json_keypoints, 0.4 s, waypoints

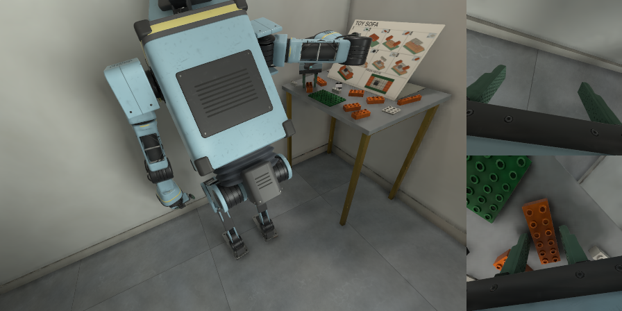R 202 -598 742, 0 0 -100, 64 77 0, 46. L 291 286 236, 49 -22 -84, -8 -97 21, 110. Base. Camera -682 204 1251, 74 -23 -63, -43 -89 -18
{"right": {"points": [201.7, -598.5, 861.6, 181.0, -623.5, 741.5, 223.1, -572.9, 741.7]}, "left": {"points": [231.9, 312.7, 336.8, 286.1, 222.5, 249.9, 296.1, 349.0, 222.0]}, "base": [0.0, 0.0, 0.000]}

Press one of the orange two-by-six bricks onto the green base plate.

{"right": {"points": [201.8, -598.4, 861.7, 193.0, -609.4, 741.7, 211.4, -587.2, 741.7]}, "left": {"points": [231.9, 312.7, 337.0, 286.0, 222.5, 250.1, 296.1, 349.0, 222.2]}, "base": [-0.2, 0.0, 0.000]}
